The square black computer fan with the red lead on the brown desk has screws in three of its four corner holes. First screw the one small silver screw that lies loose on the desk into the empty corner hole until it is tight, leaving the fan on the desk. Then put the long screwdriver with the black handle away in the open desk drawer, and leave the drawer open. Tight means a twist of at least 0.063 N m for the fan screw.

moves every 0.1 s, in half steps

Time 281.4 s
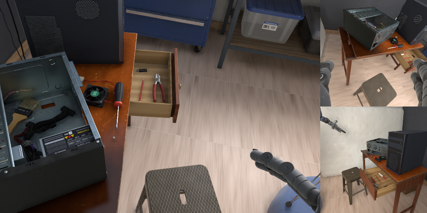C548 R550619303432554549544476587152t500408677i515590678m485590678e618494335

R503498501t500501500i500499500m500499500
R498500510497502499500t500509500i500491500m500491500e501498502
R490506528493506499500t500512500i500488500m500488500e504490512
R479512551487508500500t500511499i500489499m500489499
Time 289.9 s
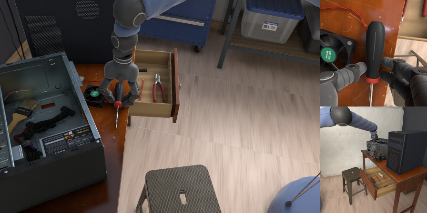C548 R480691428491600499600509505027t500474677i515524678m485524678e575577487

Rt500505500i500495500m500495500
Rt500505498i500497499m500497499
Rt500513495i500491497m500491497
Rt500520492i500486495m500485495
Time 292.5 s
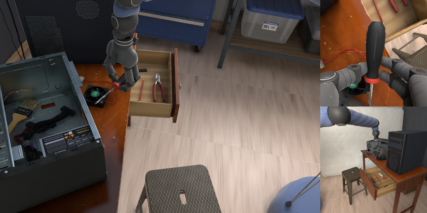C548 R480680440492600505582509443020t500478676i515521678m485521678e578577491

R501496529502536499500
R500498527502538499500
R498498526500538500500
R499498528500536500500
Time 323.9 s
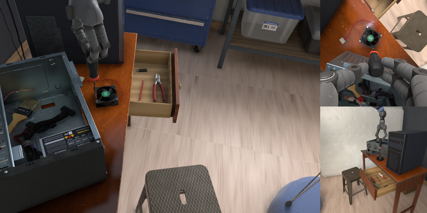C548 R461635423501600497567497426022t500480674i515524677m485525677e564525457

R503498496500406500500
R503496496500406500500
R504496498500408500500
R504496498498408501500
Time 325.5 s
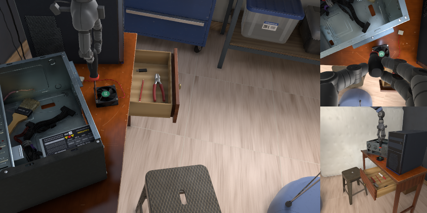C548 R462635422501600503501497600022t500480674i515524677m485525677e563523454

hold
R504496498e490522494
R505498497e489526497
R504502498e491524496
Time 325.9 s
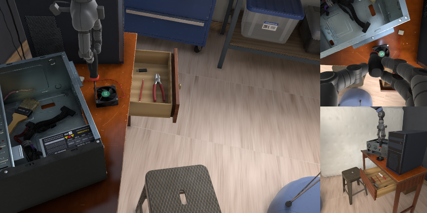C548 R462636422501600503501497600022t500480674i515524677m485525677e563526455

R504504498e490524494
R504508503499500498500
R503514505499502498500
R502520504499514498500
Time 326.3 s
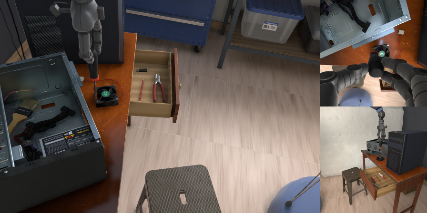C548 R462636422502600502501498600022t500480674i515524677m485525677e562528455

R502526504499530498500
R502526504500560500500
R500526504500590500500
R501526506499600498500
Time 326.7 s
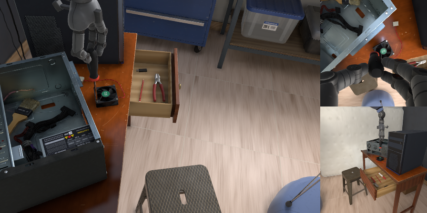C548 R461636422502600501542498591022t500480674i515524676m485525677e561531455

R501526506497600499500e495532507
R503526505500596500500e501522511
R505524506500594500500e499522512
R505526506500592500500
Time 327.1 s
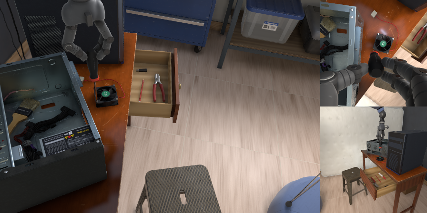C548 R461636422503600499591498541022t500480674i515524676m485525677e561534456

R504526507500594500500
R504524507500598500500
R505526506500598500500
R505524506501598502500
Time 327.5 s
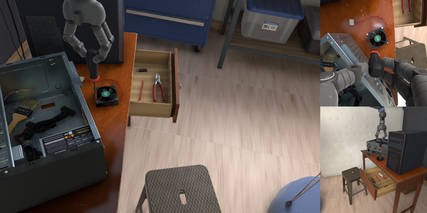C548 R461636423502600498596498472022t500480674i515524676m485525677e562538459

R505524506501596502500e504524521
R507526505500596500500e501524515
R508526507502594499500e503524514
R507524505502596499500e502524512
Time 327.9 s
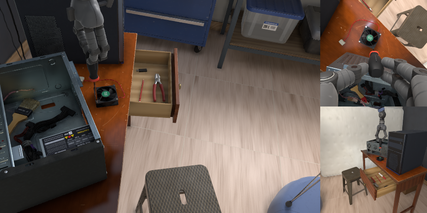C548 R461637423500600497562498421022t500480674i515524676m485525677e563541463

R507524505502596499500e501522511
R506526504502596499500e498520505
R508524503502596499500e497518504
R508524503504598498500e497516499
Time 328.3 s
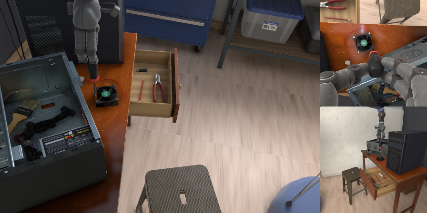C548 R462637423498600498487498401022t500480674i515524676m485525677e563543465

R508526503504596498500e500510500
R507526501502596499500e496510497
R508526503502596499500e495508496
R506526504501596497500e492508488
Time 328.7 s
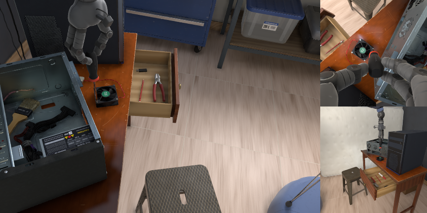C548 R462637423498600499426498433022t500480674i515524676m485525677e563542465

R505524502501596497500e495506489
R504526500501596497500e495508489
R504526500501596497500e490510485
R505524502503596496500e492510484
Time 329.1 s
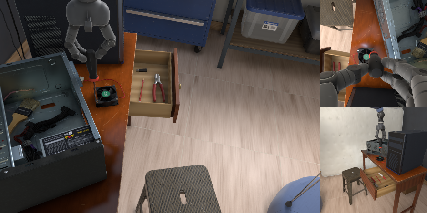C548 R462637422498600500401498489022t500480674i515524676m485525677e563541464

R504526500501596497500e493506486
R504526500501598497500e492508484
R504524503501582497500e489512483
R504524503501544497500e492516488
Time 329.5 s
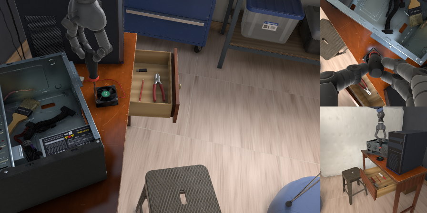C548 R462637422499600502420498560022t500480674i515524676m485525677e562540461

Re495514494
hold
hold
R505522504499494498500
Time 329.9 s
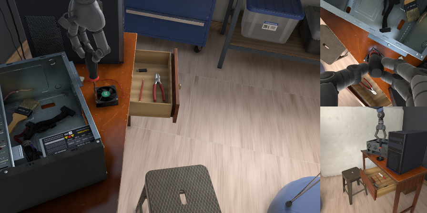C548 R462637422499600502424498565022t500480674i515524676m485525677e562540461

R505516504499488498500
R505508502502484499500
R506500499503484501500e500492496
R508494498
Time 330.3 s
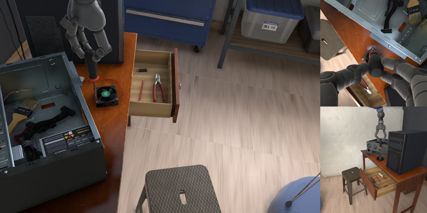C548 R462636422499600503417498556022t500480674i515524677m485525677e562539461

R509490500500490500500
R508488503500458500500e501492497
R507490501500420500500e501490497
R507492501501404502500e501494502
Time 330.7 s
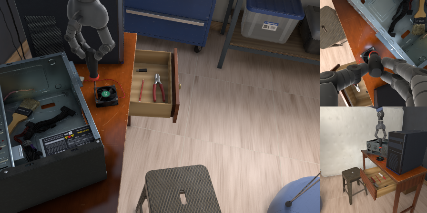C548 R462636422499600503407498536022t500480674i515524677m485525677e564536463

R504496503501404502500e503492501
R505498504500404500500
R503496501500404500500
R501496502498404501500e499492494
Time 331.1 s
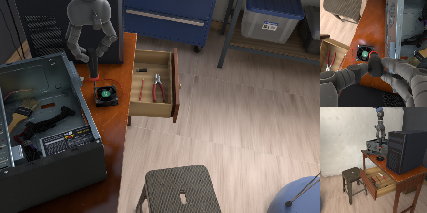C548 R463635423497600501407498465022t500480674i515524677m485525677e565534465

R502496504500404500500
R501494502501404502500
R501496502500406500500e496490484
R501496502500404500500
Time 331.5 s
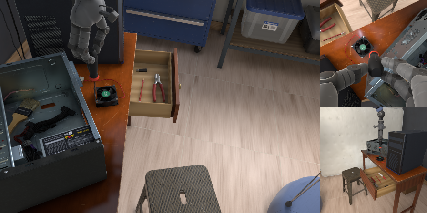C548 R462636423497600498461497408022t500480674i515524677m485525677e566531464

R500494500500404500500
R502496499500404500500e493486474
R499496498499406503500
R500496500499408503500
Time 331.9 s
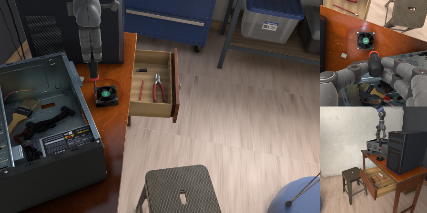C548 R461635423499600497532497405022t500480674i515524677m485525677e565526461

R502496499501408502500
R501496497501408502500
R501496497500408500500
R501496497500408500500
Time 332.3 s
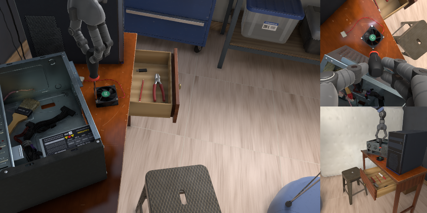C548 R461636423501600497580497441022t500480674i515524677m485525677e564525457

R501496497501408502500
R503496496501408502500
R504496498500408500500
R504496498500408500500
